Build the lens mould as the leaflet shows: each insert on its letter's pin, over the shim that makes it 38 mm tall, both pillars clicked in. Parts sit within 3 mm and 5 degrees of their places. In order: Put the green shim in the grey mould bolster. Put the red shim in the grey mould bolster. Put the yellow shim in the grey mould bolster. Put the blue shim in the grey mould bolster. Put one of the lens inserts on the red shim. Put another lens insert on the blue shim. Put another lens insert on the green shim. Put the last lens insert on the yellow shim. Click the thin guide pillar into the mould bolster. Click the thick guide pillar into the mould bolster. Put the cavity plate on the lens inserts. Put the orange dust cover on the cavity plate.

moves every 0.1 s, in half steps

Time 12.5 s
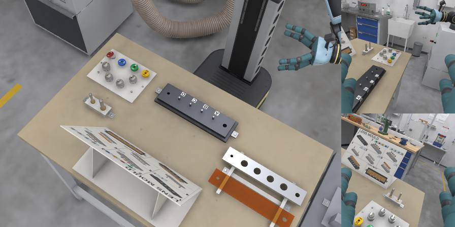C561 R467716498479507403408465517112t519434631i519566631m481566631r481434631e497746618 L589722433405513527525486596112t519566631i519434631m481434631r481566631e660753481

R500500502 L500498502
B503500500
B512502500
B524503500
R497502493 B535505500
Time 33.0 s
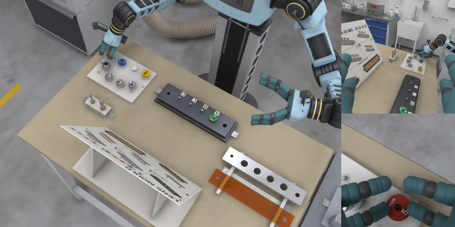C561 R430797485453587483504521598010t519486607i519512606m481518609r481482609e507767548 L563722385405513527525486596112t519566631i519434631m481434631r481566631e634753433

R500490502t500502499r500510494
R504480499e493500503
R516470489498496500500
R530468478498490502500
R546470465497478505500
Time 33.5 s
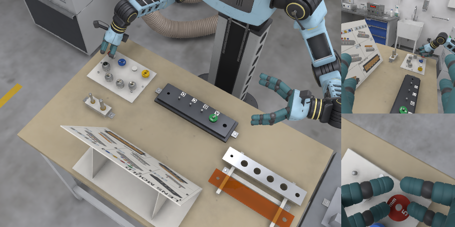C561 R432794483453587482502521598006t519488606i519510605m481518609r481483609e506767548 L563722385405513527525486596112t519566631i519434631m481434631r481566631e634753433

R559476455497468507500
R565480447498460509500e504494520
R569482444496458509500r500509495e500494522
R569484446496458509500e498494521
R569486446496458509500e495496515
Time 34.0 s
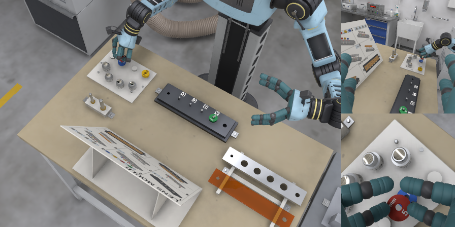C561 R447788470455583467472522594006t519488606i519510605m481518609r481483609e507766552 L563722385405513527525486596112t519566631i519434631m481434631r481566631e634753433

R571486446496456509500e492496512
R571488446495456507500e489496508
R571488446495456507500e487498505
R573488446495456507500e486500499
R573490446496456509500e483502495
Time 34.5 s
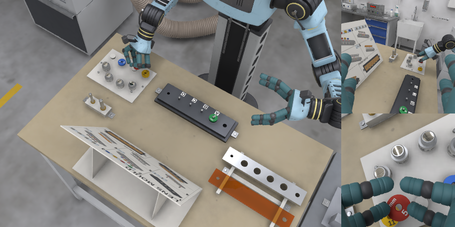C561 R463785457463579451442521578006t519488606i519510605m481518609r481483609e505766553 L563722385405513527525486596112t519566631i519434631m481434631r481566631e634753433

R573490446496456509500e482502489
R573490446496456509500e479504486
R574490448496456509500t500499500e478504482
R574492448495456507500e480506477
R574492450495456507500e478506471
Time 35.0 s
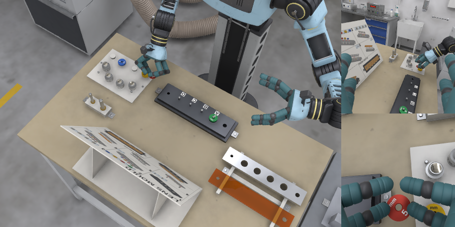C561 R480783443476575439418517554006t519487606i519510605m481518609r481483609e501767549 L563722385405513527525486596112t519566631i519434631m481434631r481566631e634753433

R574494450496458509500t500501500e480506467
R576492449496456509500t500501500r500509494
R576494449496456509500
R574494450495456507500
R574494450495456507500
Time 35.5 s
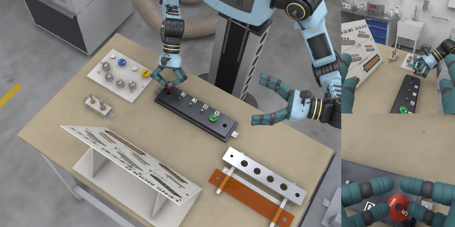C561 R498782431492573432403511523006t519488606i519510605m481518609r481483609e497768540 L563722384405513527525486596112t519566631i519434631m481434631r481566631e634753433

R574496452496456509500r500509495
R574496452496456509500e482500444
R576498451496458509500t500499500e483498440
R574500452497458507500i500501500
R575502454497458507500
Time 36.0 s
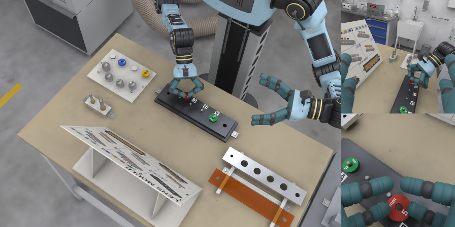C561 R515781419510571430401504490006t519488606i519510605m481518609r481483609e494768528 L563722385405513527525486596112t519566631i519434631m481434631r481566631e634754433

R574504452497462507500i500500501
R569508455497468505500t500501500i500499500r500509494
R553518466496480503500
R533524480
R515520491
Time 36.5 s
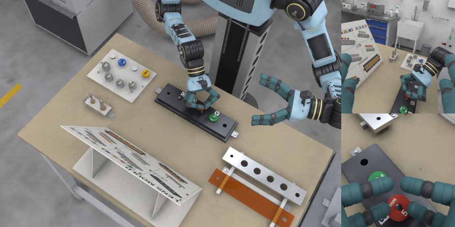C561 R529785410521571432405500470005t519488606i519510605m481518609r481483609e496767517 L564722384405513527525486596112t519566631i519434631m481434631r481566631e634754433

hold
R500502502500500500500t500499500i500501500r500509495
Rr500508495
Rm500492495
Rm500491495r500509495
R498500500506500501500t500501500i500499499r500509494
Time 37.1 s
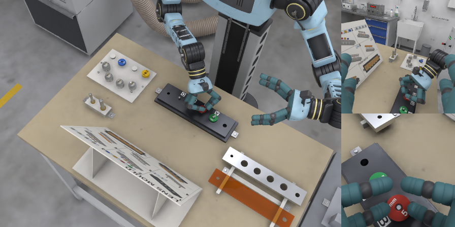C561 R530786409521571433405500470007t519487606i519510605m481518609r481483609e496767517 L563722384405513527525486596112t519566631i519434631m481434631r481566631e634754433

R498500500511500504500
R500500500515500505500
R502502500517500505500
R500504500513500504500i500500501
R500508502r500509495
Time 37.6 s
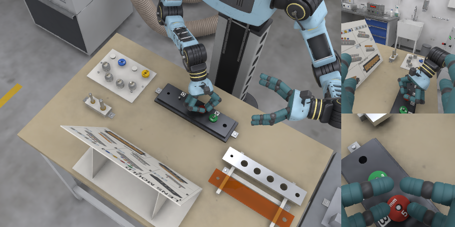C561 R530787409519578440405500470005t519488606i519509605m481518609r481483609e497766512 L563722384405513527525486596112t519566631i519434631m481434631r481566631e634754433

R498510502t500499501i500501501r500508495
R498510502
R498512502m500492495
R499512504
R500512502
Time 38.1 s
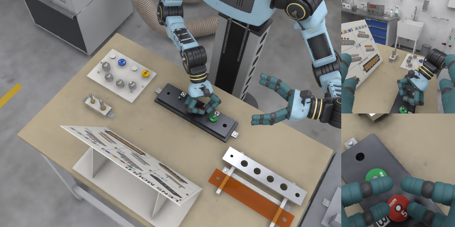C561 R530789409519579441405500470007t519487607i519510605m481518609r481483609e498766512 L564722385405513527525486596112t519566631i519434631m481434631r481566631e634754433

R498512502
R498512502
R498510502
R500506502t500498500i500503501m500495496r500505496
Rt500494502i500508503m500500499r500500499
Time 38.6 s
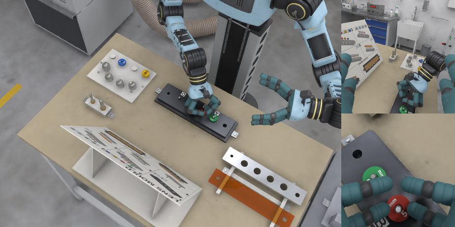C561 R530792409519578441405500470008t519487607i519511606m481518609r481483609e498766512 L564722385405513527525486596112t519566631i519434631m481434631r481566631e634754433

Rt500492502i500510503m500503500r500496500
Rt500493502i500509503m500504500
R499500504r500496500
Rr500498500
Ri500501500
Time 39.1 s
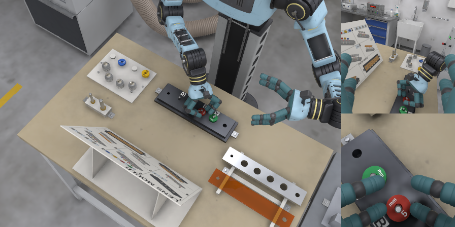C561 R530792409519578441405500470027t519479609i519521609m481522609r481478609e498767513 L563722385405513527525486596112t519566631i519434631m481434631r481566631e634754433

hold
R500498502
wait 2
R495482505t500498500i500502500m500501500r500499500
R486466513e484498501
R461458534498500500500t500499500
R437460554496500499500r500499500
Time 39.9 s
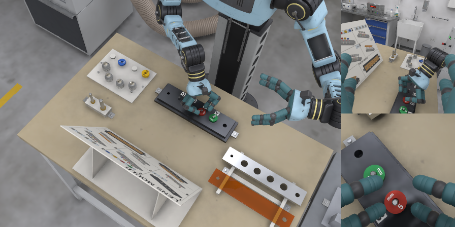C561 R527788411519578441405500470030t519477609i519523609m481523609r481478609e495766514 L564722384405513527525486596112t519566631i519434631m481434631r481566631e634754433

R415466571496500499500
R406472576494500499500
R403480579494500499500
R403484581495500497500e436480595
R401488581496500499500
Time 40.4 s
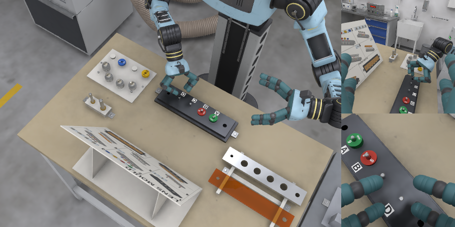C561 R507781428520575437405500470030t519477609i519523609m481523609r481477609e483766533 L563722385405513527525486596112t519566631i519434631m481434631r481566631e634754433

R401490581496500499500
R401494581494500499500
R401496581494500499500
R405502579494500499500
R412506573496500499500
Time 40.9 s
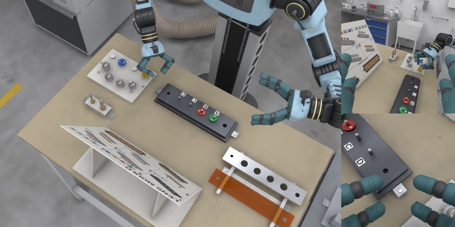C561 R485780446521572434405500470030t519477609i519523609m481523609r481477609e471754558 L563722385405513527525486596112t519566631i519434631m481434631r481566631e634753433

R431514558
R452520539498500500500
R475516519
hold
hold
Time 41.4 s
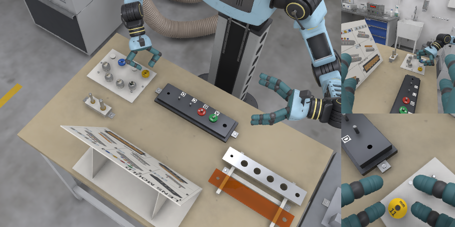C561 R475783454522571433405500470030t519477609i519523609m481523609r481477609e469746567 L563722385405513527525486596112t519566631i519434631m481434631r481566631e634753433

hold
hold
hold
R501516504
R501532504
R501544504
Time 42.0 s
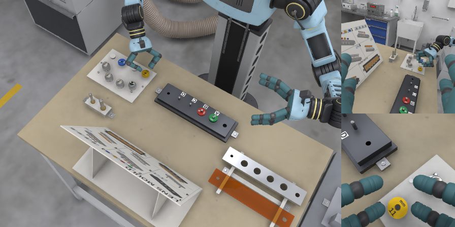C561 R475787454521571433405500470030t519477609i519523609m481523609r481477609e469746567 L563722385405513527525486596112t519566631i519434631m481434631r481566631e634753433

R501544504
R501534504
R501524504t500505500i500495500m500495500r500505500
R500514502
R500508502t500505500i500495500m500495500r500505500
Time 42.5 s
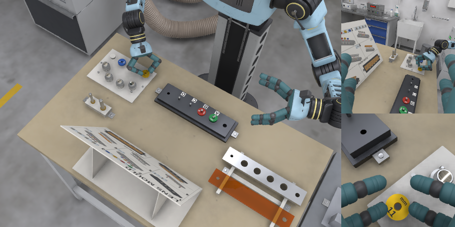C561 R475793454521571433405500470022t519481609i519520609m481519609r481481609e471748567 L563722385405513527525486596112t519566631i519434631m481434631r481566631e634753433

Rt500505500i500495500m500495500r500505500
Rt500502500i500497500m500498500r500503500
Rt500501499i500498499m500497499r500503499
Rt500502498i500496497m500494496r500506496
Rt500504496i500493495m500491494r500509494
Rt500504497i500494496
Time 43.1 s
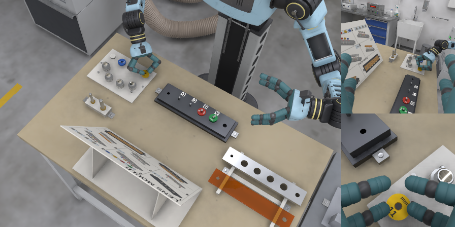C561 R475793454521571433405500470011t519486607i519513607m481518609r481482609e471748567 L563722385405513527525486596112t519566631i519434631m481434631r481566631e634753433

R500492502
R502480500
R513466492i500500501
R527458479
R552458460
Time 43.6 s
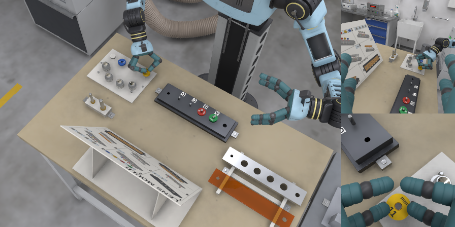C561 R477789453521571433405500470006t519488606i519510605m481518609r481482609e471749566 L563722385405513527525486596112t519566631i519434631m481434631r481566631e634753433

R571462442t500500501
R585466431r500508495
R590470426m500492495
R594474426t500499500i500501500
R594478426m500493495r500507495
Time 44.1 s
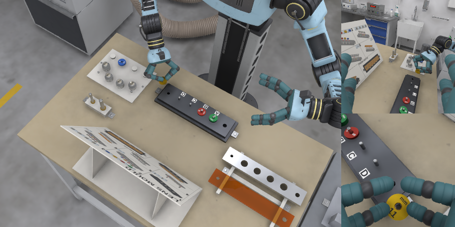C561 R495782437521571433405500470006t519488607i519510606m481518609r481482609e478761548 L563722385405513527525486596112t519566631i519434631m481434631r481566631e634753433

R594484426m500493496r500507496
R592490426m500493495r500507495
R588498429i500499500m500492495r500508495
R580508436t500501499i500499499
R555520457
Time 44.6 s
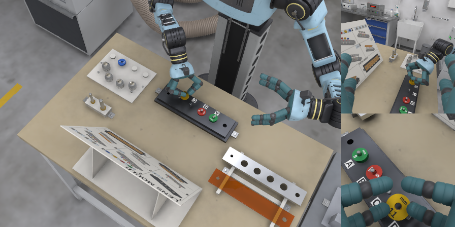C561 R515780419521571433405500470007t519487606i519511605m481518609r481482609e490767527 L563722384405513527525486596112t519566631i519434631m481434631r481566631e634753433

R529528480
R509524496
hold
hold
hold
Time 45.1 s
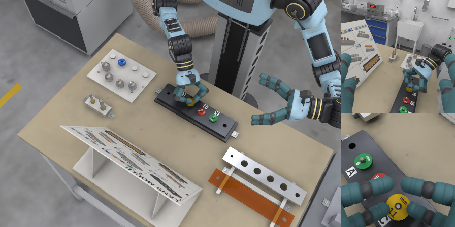C561 R519784416521571433405500470006t519488606i519510605m481518609r481482609e492768525 L563722385405513527525486596112t519566631i519434631m481434631r481566631e634753433

hold
R500500502504500499500
R500502500509500502500
R500504500513500504500
R500504500513500506500
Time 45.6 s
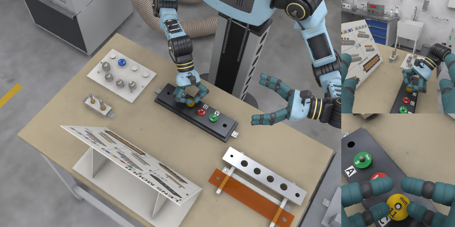C561 R519785416520574436405500470006t519488606i519510605m481518609r481482609e493768523 L563722385405513527525486596112t519566631i519434631m481434631r481566631e634753433

R502506502
R500508502504500501500
R500512502
R498512502
R500512502
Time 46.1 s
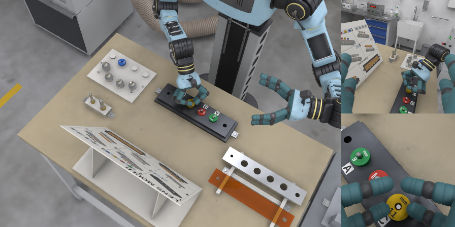C561 R519788416520577439405500470006t519488606i519510605m481518609r481482609e493768521 L563722385405513527525486596112t519566631i519434631m481434631r481566631e634753433

R500512502e492498499
R500512502e492498499
R500512502e496500501
R500510502t500499500i500501500r500507495
Rt500496501i500505502m500497497r500503497
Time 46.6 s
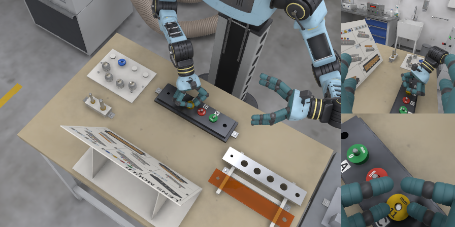C561 R520790416519577439405500470007t519488606i519510605m481518609r481482609e492767522 L563722385405513527525486596112t519566631i519434631m481434631r481566631e634754433

Rt500492503i500509504m500502499r500498499
Rt500492503i500510504m500504500r500496500
Rr500495501
Rr500497501
hold
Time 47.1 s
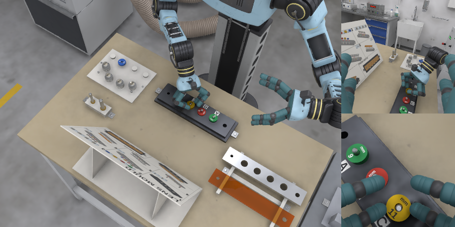C561 R520791416520577439405500470026t519479609i519521609m481521609r481479609e492768522 L563722385405513527525486596112t519566631i519434631m481434631r481566631e634754433

hold
R493482507t500498500i500502500m500502500r500498500
R483466515
R454460535500504500500r500499500
R427466554500510500500
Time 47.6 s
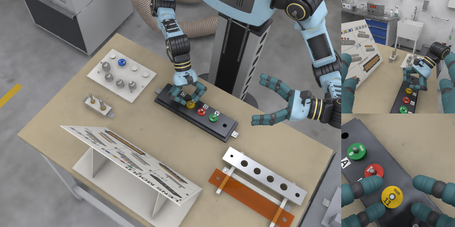C561 R515785419519577439404500471030t519477609i519523609m481523609r481477609e490767523 L564722384405513527525486596112t519566631i519434631m481434631r481566631e634754433

R405474571498512500500
R399480578498514500500
R395484579498514500500
R395488579500514500500
R393492579500514500500e456462594
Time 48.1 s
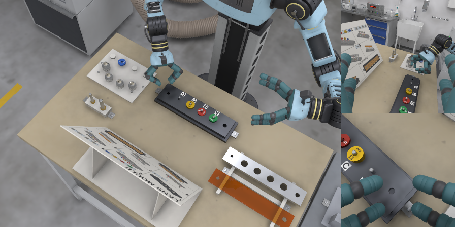C561 R491781437512576436402500481030t519477609i519523609m481523609r481477609e481764542 L563722385405513527525486596112t519566631i519434631m481434631r481566631e634754433

R393494579498516500500
R393496579498516500500
R393498579498516500500
R393502581500514500500
R393504579498514500500
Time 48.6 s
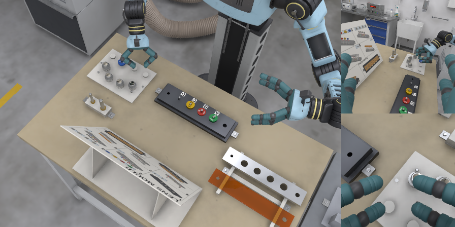C561 R467781455506575434400501493030t519477609i519523609m481523609r481477609e475753564 L563722385405513527525486596112t519566631i519434631m481434631r481566631e634753433

R396508576498514500500
R403512571498514502500
R423518557500510502500
R447522540
R470518524
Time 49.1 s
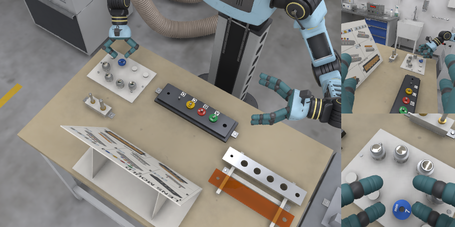C561 R450784467501574433400501499030t519477609i519523609m481523609r481477609e476744575 L563722385405513527525486596112t519566631i519434631m481434631r481566631e634753433

hold
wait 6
R502500502
hold
hold
hold
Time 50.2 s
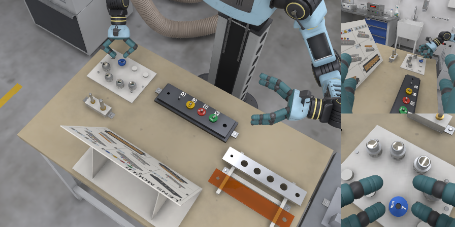C561 R449785468500574433400500500030t519477609i519523609m481523609r481477609e477744576 L563722385405513527525486596112t519566631i519434631m481434631r481566631e634753433

R500514502
R500532502
R501542504500502500500
R503542504
R503532504
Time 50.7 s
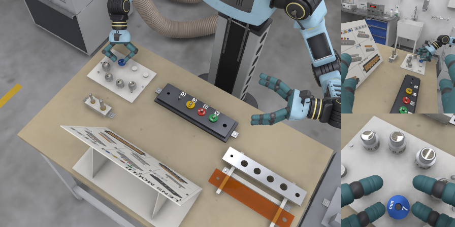C561 R449792468500574433400500501030t519477609i519523609m481523609r481477609e478745575 L563722385405513527525486596112t519566631i519434631m481434631r481566631e634753433

R502524502t500505500i500495500m500495500r500505500
R500514502
R500508502t500505500i500495500m500495500r500505500
Rt500505500i500495500m500495500r500505500
Rt500504500i500495500m500495500r500505500
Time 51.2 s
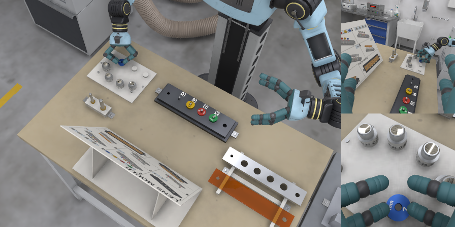C561 R449795468500574433400500501018t519483609i519517609m481518609r481482609e479746575 L563722385405513527525486596112t519566631i519434631m481434631r481566631e634753433

Rt500502499i500497499m500497499r500503499
Rt500502498i500496497m500494496r500506496
Rt500503497i500494495m500491494r500509494
R500498502
R500490502i500497498
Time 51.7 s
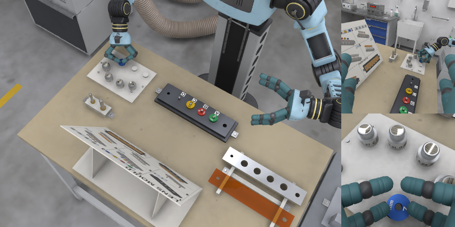C561 R449795468500575433400500501006t519488606i519510605m481518610r481483610e479746575 L563722385405513527525486596112t519566631i519434631m481434631r481566631e634753433

R504480499
R516468489498498500500
R536460475498496500500
R561460456500494500500i500500501r500508495
R582464440500492500500
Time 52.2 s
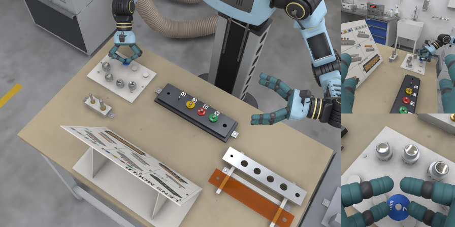C561 R456788462501575433400500498006t519488606i519510605m481518610r481483610e478747573 L563722385405513527525486596112t519566631i519434631m481434631r481566631e634753433

R595470431500490500500i500501501m500492495
R601472428500488500500
R602476426498488498500
R602480426498488498500
R604484426498488498500
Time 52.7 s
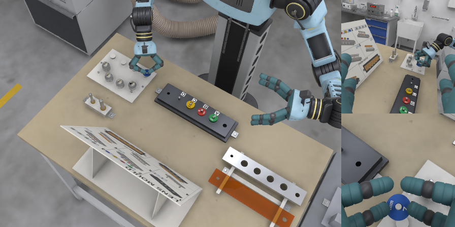C561 R479782445506574433400500490006t519488606i519510605m481518610r481483610e479758558 L563722385405513527525486596112t519566631i519434631m481434631r481566631e634753433

R604486426500488500500
R604490426500488500500
R602494426500488500500
R599502431500490498500
R590508436498490498500
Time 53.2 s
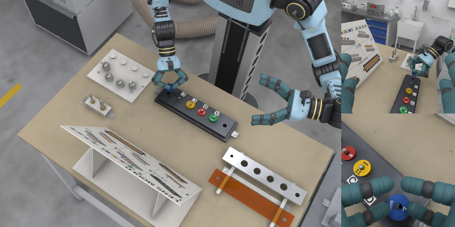C561 R502782428512575435402500482006t519488606i519510605m481518610r481483610e487766537 L563722384405513527525486596112t519566631i519434631m481434631r481566631e634753433

R565520455
R538528477
R515524493
hold
hold
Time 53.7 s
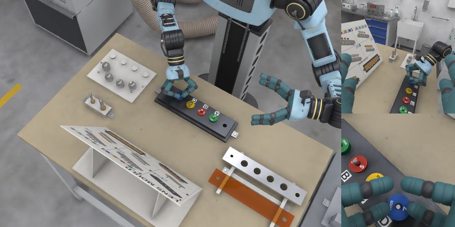C561 R508786423513574434402500480006t519488606i519510605m481518610r481483610e491768531 L563722385405513527525486596112t519566631i519434631m481434631r481566631e634753433

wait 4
R499500504
hold
hold
hold
R498500502504500501500
R500500500511500502500
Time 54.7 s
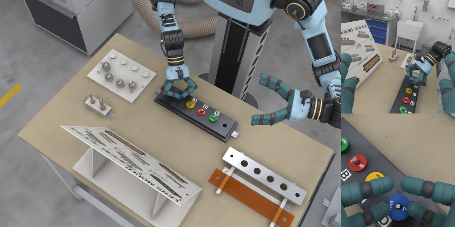C561 R508786423513575435402500480006t519488606i519510605m481518610r481483610e491768531 L563722385405513527525486596112t519566631i519434631m481434631r481566631e634753433

R500500500515500503500
R502500500517500503500
R502502500515500503500
R500506500e494498479
R500508502504500501500
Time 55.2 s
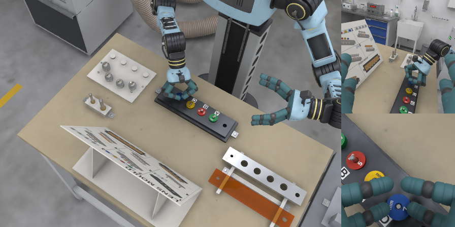C561 R509787422512582444402500480006t519488606i519510605m481518610r481483610e491768525 L564722384405513527525486596112t519566631i519434631m481434631r481566631e634753433

R498510502
R499510504
R501512504
R500512502
R500512502
